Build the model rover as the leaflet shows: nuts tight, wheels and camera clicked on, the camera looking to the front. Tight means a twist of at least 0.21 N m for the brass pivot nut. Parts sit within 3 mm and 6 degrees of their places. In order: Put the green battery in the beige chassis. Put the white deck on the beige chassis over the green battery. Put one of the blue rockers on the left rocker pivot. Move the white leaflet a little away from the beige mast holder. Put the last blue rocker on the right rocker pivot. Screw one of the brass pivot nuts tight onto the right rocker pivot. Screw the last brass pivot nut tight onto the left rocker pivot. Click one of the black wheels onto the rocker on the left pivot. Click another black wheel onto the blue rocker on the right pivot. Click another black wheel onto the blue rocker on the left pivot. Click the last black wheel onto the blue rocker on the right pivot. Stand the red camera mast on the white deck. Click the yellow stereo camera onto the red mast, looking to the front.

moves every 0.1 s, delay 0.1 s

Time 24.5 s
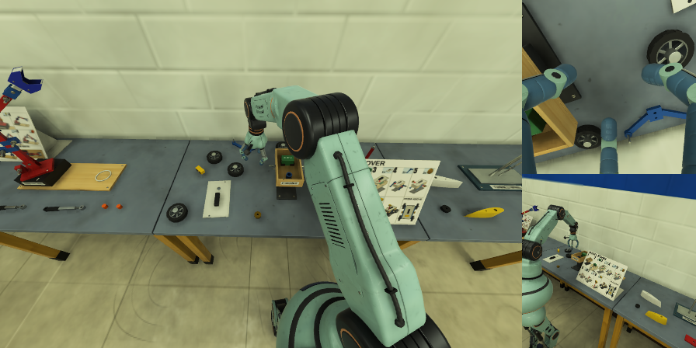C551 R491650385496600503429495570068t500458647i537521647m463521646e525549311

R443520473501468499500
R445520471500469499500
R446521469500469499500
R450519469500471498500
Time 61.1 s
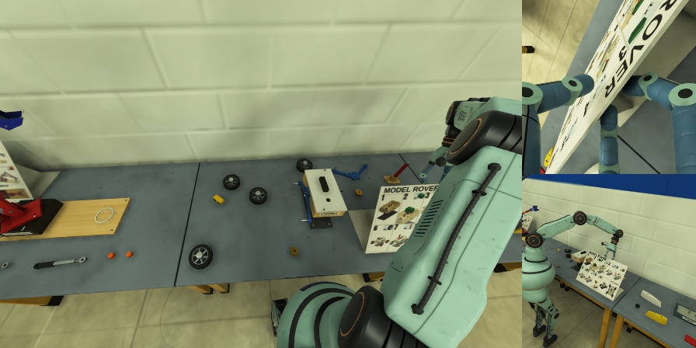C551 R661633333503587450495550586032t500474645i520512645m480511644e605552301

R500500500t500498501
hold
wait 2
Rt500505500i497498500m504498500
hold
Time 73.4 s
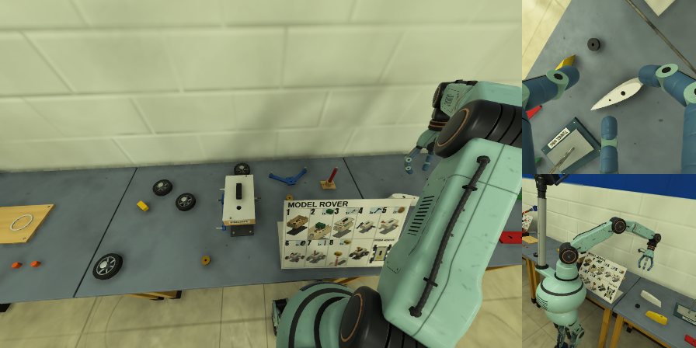C551 R651625347507590458476543587063t500461646i534520647m465520647e597548303

hold
hold
hold
hold
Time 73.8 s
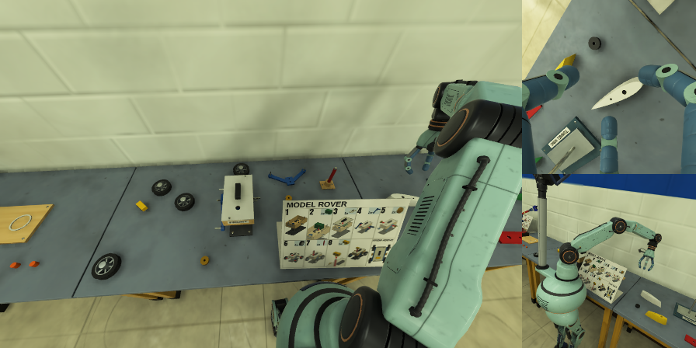C551 R651625347507590458476543587063t500461646i534520647m465520647e598548303

hold
R492505509501497501500
R482511518503493501500
R472514527505489502500
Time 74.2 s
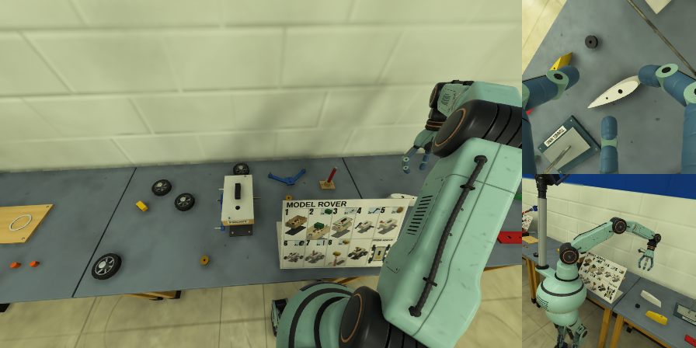C551 R647627351508591460471541587063t500461646i534520647m465520647e596548305

R465514532507487502500
R459513535509485502500
R454512536510484502500
R451511534509484503500
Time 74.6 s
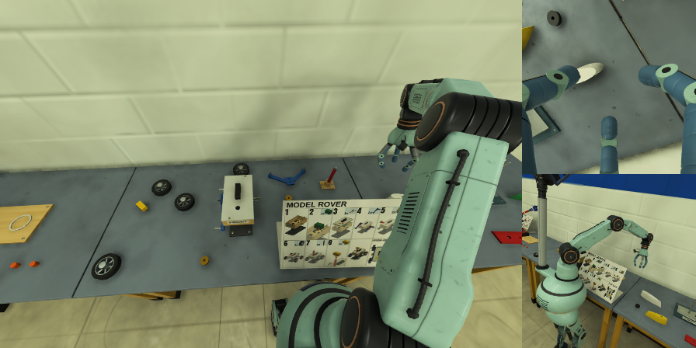C551 R633632364512595471454531583063t500461646i534520647m465520647e589547307

R449512531508484503500
R447513528507484503500
R446514526507485503500
R445515522506486503500
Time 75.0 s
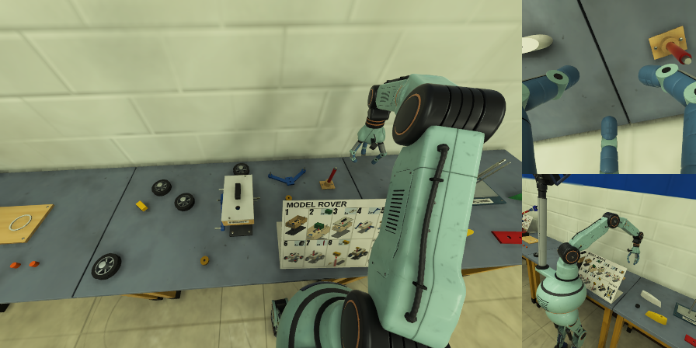C551 R607639379514598487432519571063t500461646i534520647m465520647e575544310

R445516519505487504500
R444517517505487504500
R444519515505488504500
R443521511504488505500
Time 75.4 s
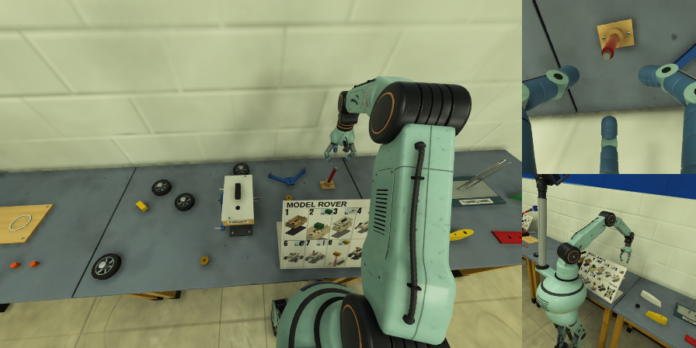C551 R583646387511599496419511557063t500461646i534520647m465520647e565544312

R445523507502488505500
R446526504502489505500
R446528502501490505500
R452529500501491505500
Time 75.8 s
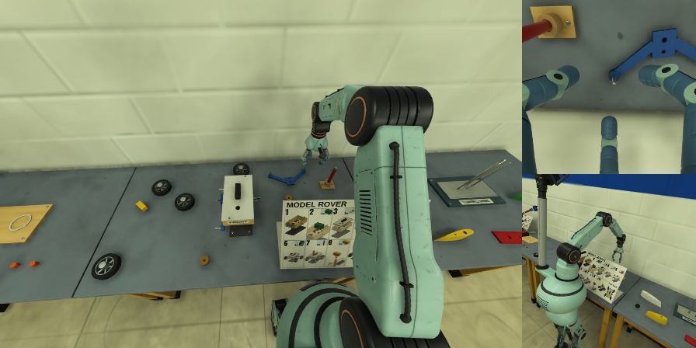C551 R559657389504600500410504543063t500461646i534520647m465520647e555548315

R458530498500492504500
R468530497500494503500
R477528497500496502500
R486525497500497502500
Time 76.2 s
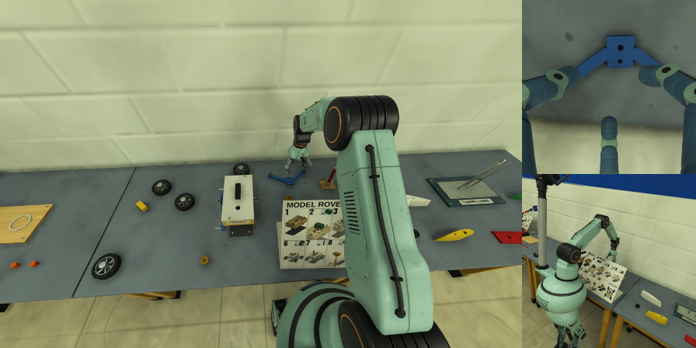C551 R544670388500600499406501534063t500461646i534520647m465520647e549554319

R493520499
R498511500
hold
hold
